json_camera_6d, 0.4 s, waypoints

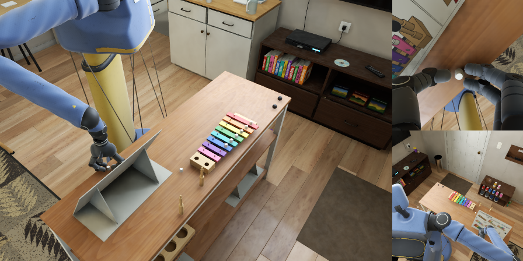R -414 179 1422, -2 72 69, -100 -2 -1, 22, tips 0 -23 159, 15 21 160, -15 22 160. Base. Camera 1131, 1 -72 -70
{"arm": {"position": [-0.414, 0.179, 1.422], "rotation": [-0.006, 0.695, -0.719, -1.000, -0.017, -0.008], "gripper": 0.022, "thumb": [0.000, -0.023, 0.159], "index": [0.015, 0.021, 0.160], "middle": [-0.015, 0.022, 0.160]}, "base": [0.000, 0.000, 0.000]}

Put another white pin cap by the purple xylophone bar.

{"arm": {"position": [-0.414, 0.182, 1.425], "rotation": [-0.006, 0.694, -0.720, -1.000, -0.014, -0.005], "gripper": 0.022, "thumb": [0.000, -0.023, 0.159], "index": [0.015, 0.021, 0.160], "middle": [-0.015, 0.022, 0.160]}, "base": [0.000, 0.000, 0.000]}
